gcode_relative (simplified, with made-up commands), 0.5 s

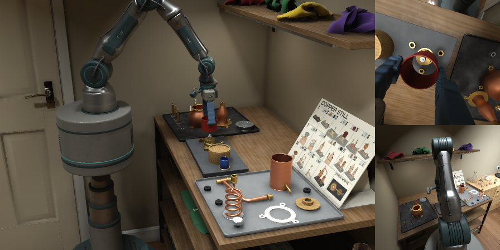R 502 -151 136, 1 1 -100, 6 100 1, 71. Base. Camera -51 -1941 825, 23 90 -36, 97 -25 -2

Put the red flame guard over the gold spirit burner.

G91 G1 X-0.2 Y-8.4 Z-28.0 A0.0 B0.0 C0.0 S63.6
